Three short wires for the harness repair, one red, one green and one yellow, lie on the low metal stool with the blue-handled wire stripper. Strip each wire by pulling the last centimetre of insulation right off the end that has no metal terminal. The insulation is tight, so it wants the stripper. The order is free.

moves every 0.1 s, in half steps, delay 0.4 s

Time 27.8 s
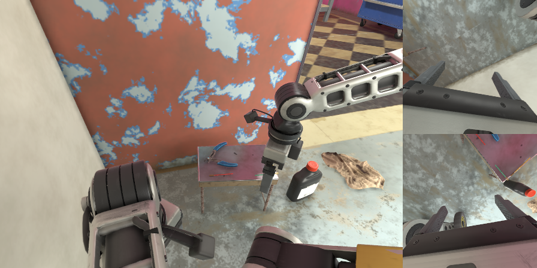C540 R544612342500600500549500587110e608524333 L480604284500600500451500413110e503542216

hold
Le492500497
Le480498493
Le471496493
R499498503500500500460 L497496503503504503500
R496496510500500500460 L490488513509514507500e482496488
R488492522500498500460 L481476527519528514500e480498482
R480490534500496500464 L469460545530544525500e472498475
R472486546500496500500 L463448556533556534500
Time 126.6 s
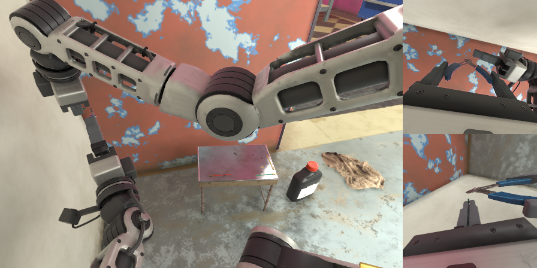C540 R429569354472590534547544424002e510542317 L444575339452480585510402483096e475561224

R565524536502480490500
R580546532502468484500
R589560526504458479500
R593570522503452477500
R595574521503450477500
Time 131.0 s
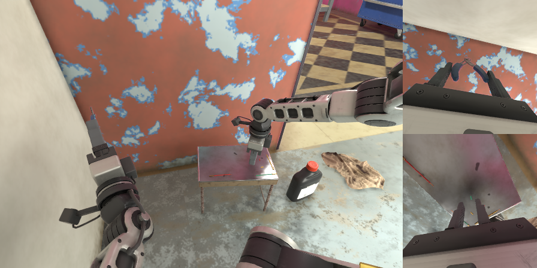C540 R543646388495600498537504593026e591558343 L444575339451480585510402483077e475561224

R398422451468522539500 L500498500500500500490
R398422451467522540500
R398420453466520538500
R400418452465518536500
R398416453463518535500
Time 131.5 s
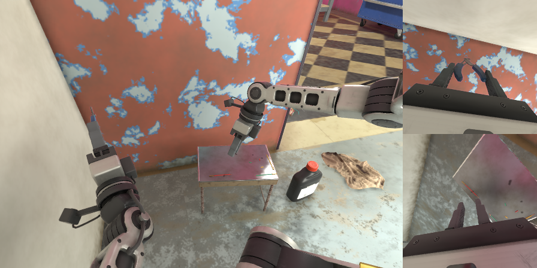C540 R519625376461590479547539579026e593559341 L444575339451480585510402483068e475561224

R400416452461516536500
R401416454460514534500
R403418454460514534500 L500500500
R404416455458512535500
R406414456457508533500
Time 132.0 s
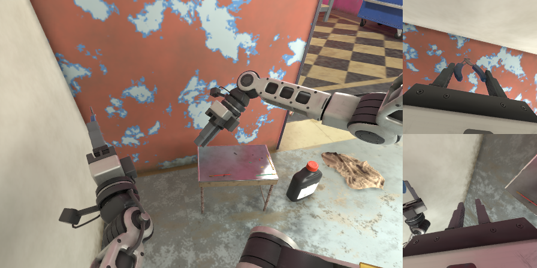C540 R492603364430561463539576552026e584566336 L444575339451480585510402483068e475561224

R406414456457506531500
R411420457458506530500
R424436462467504525500
R438454469477502518500
R454476478487500510500
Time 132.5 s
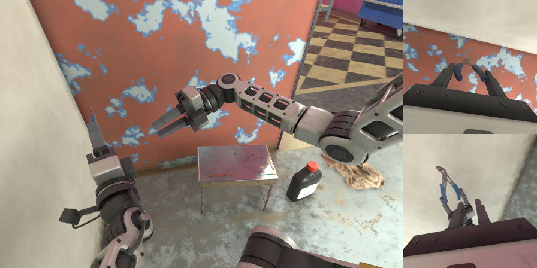C540 R469582353415525454518597518026e571570330 L444575339451480585510402483068e475561224

R468490485
R481498491
R489500494
R494502496
hold
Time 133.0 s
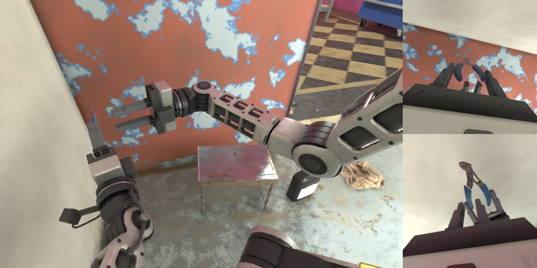C540 R451569344412499453502600494026e554571323 L444575339451480585510402483068e475561224

hold
hold
R494500502495500498500
R486500503487500495500
R478502505482498492500
R476502504480498493500
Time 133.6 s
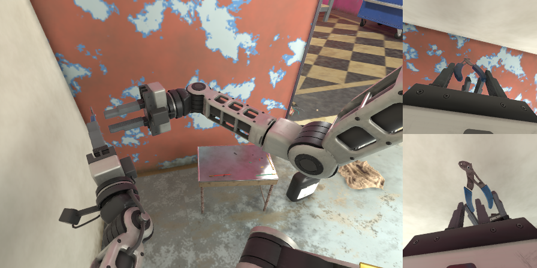C540 R449570343412499453502600495026e553571323 L444575339451480585510402483068e475561224

R476500499487500495500
R478500494494500496500
R484500493
R490502496
R495500498
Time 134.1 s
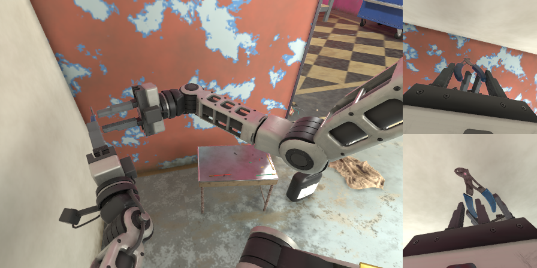C540 R444570344412497453507598481026e549569324 L444575339451480585510402483068e475561224

hold
R499500498500500500474
hold
hold
hold
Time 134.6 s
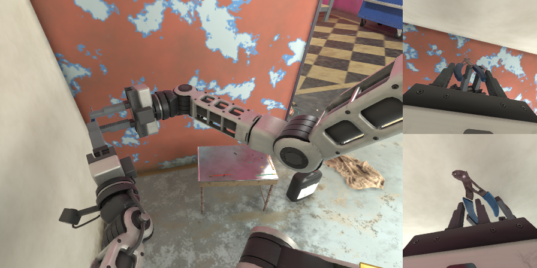C540 R441570343412498453508598480026e546568324 L444575339451480585510402483068e475561224

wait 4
L500498500500500500540
L500498500500500500540
L500500500501500502540
hold
R501498502 L500500500500500500500
hold
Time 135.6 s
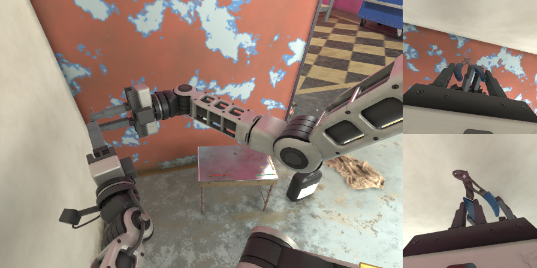C540 R441570342412498453508598480017e546568324 L444575339451481585510402483085e475561224

hold
hold
R499500503497500497500
R496500506489500494500
R492500512479498487500
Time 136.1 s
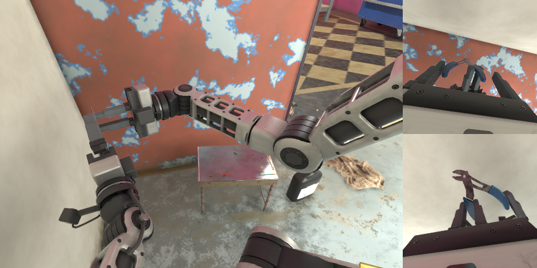C540 R441570343412498453508598480017e546568324 L444575339452480585510402483110e475561225

R488500518467496479500
R485498521462496477500
R488492518465498478500
R494480511474498485500
R499468503488500492500
R500462500497500497500
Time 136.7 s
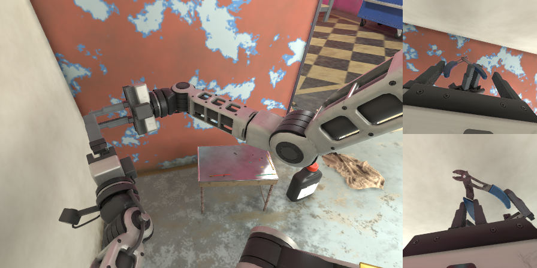C540 R439570346413499451520590462017e543565328 L444575339451480585510402483110e475561225

R497464503
R493472514
R487482527
R497504534509500496500
R519530535523500493500
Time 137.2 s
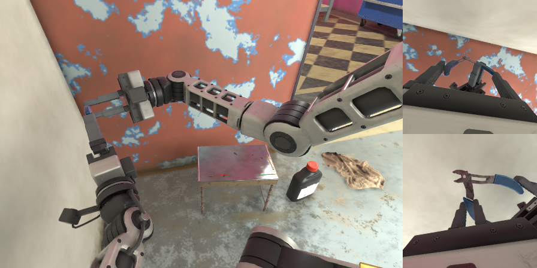C540 R438563347413500450529581449017e542563330 L444575339451480585510402483110e475561225

R545558536538496487500
R568580535549494482500
R582594535556490479500
R588598535557486476500
R588596535557484476500
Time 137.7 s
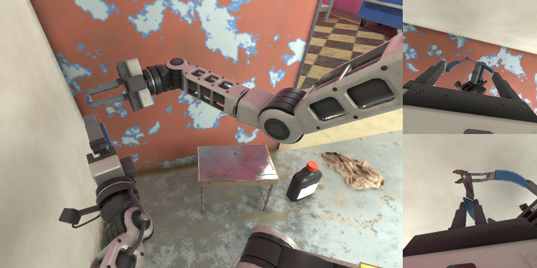C540 R438563354413506450532584456017e541560335 L444575339451480585510402483109e475561225

R588594535555480477500
R589594537553476476500
R590592539550474475500
R591592538549472471500
R591592538546470470500
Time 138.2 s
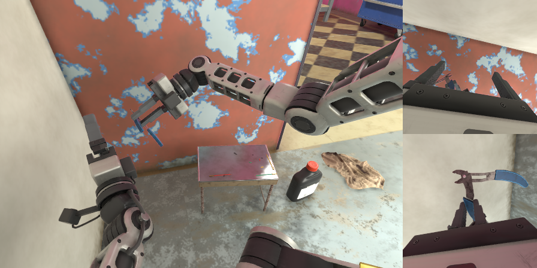C540 R461589364425550457552585509017e560561343 L444575339451480585510402483109e475561224

R591592538544468471500
R591592538543466469500
R592588540540464466500
R594586539536462466500
R591584538531462465500
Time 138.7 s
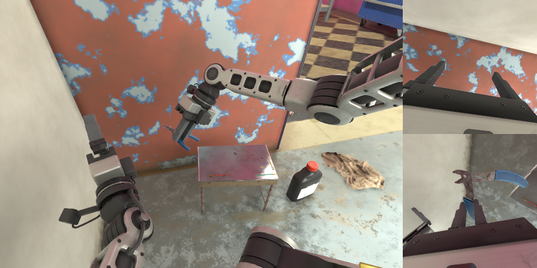C540 R483612374449580469561559553017e568559347 L444575339451480585510402483109e475561224

R587582538529464464500
R567570531523470471500
R542556517514480481500
R520540507507490491500
R508524503
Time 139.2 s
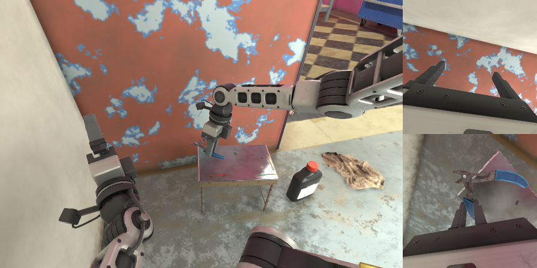C540 R511638385487599492545513588017e570557348 L444575339451480585510402483109e475561224

R500512500
R498504501
hold
hold
hold
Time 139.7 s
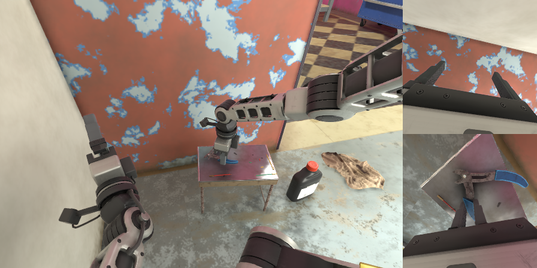C540 R519650389500600500534500594017e564558347 L444575339451480585510402483109e475561224

R500504500
R500510500500498500500
R500514500
R500514500502496499500
R500512500
hold
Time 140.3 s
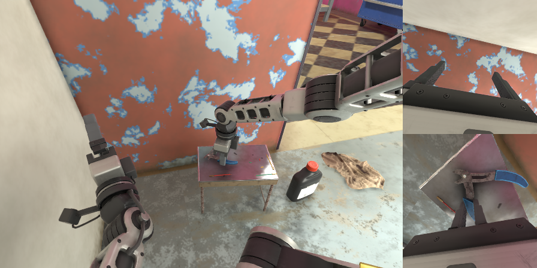C540 R519651389500600500534500594017e563559346 L444575339451480585510402483109e475561224

R501502502
R501502502500500500517
hold
hold
hold
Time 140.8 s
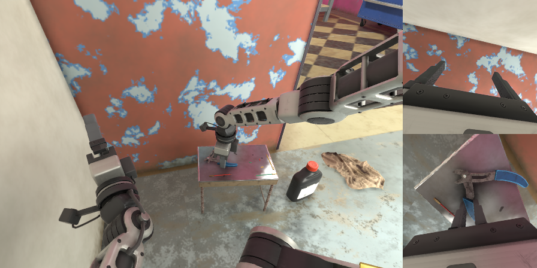C540 R519654389500600500532500595017e561559345 L444575339451480585510402483109e475561224

hold
hold
R500490500
R500478500
R500458500
R500442500e552484522
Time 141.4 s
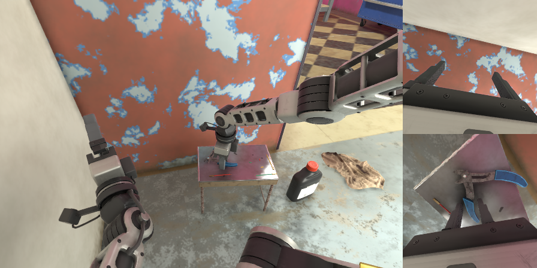C540 R519654389500600500532500595034e560559345 L444575339451480585510402483109e475561224

R500428500
R502424499
R500436500
R500456500
R500478500
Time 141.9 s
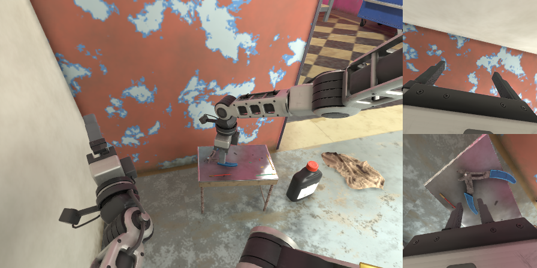C540 R519644389500600501532499595034e568557348 L444575339452480585510402483109e475561225

hold
hold
hold
hold
hold
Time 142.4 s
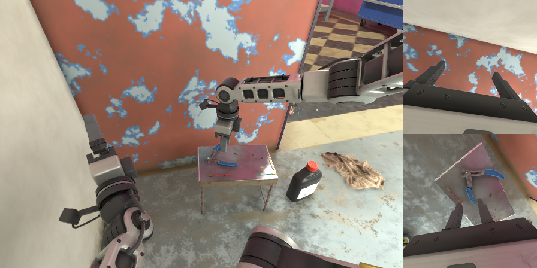C540 R519631389500600500532500595034e577553352 L444575339451480585510402483109e475561224

hold
hold
hold
hold
hold
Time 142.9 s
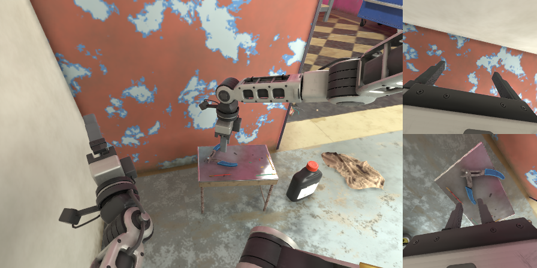C540 R519631389500600500532500595034e576553352 L444575339451480585510402483109e475561224

hold
hold
hold
hold
hold
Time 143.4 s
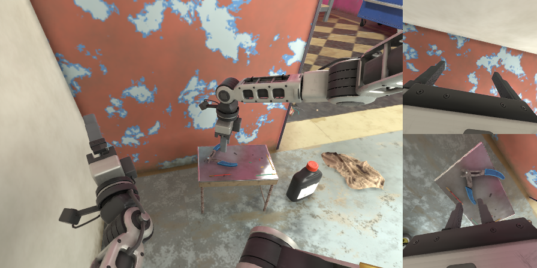C540 R519632389500600500532500595034e576553352 L444575339451480585510402483109e475561224

done
